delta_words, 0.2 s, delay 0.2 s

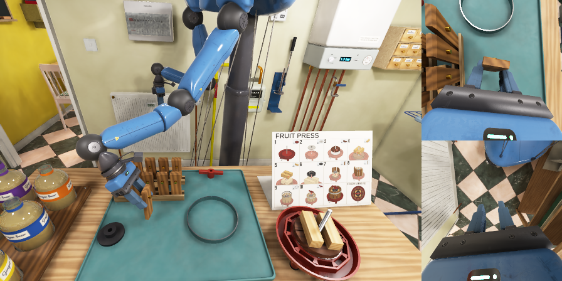R -305 497 1217, 0 100 0, 41 0 -91, 30. L -190 503 436, 56 83 -7, -12 0 -99, 37. Base. Camera 617, 2 53 85, 100 -5 0

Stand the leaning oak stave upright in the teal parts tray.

R right 0 L right 25 down 15 away 7 ccw 4 tipright 2 close 10 B500500500
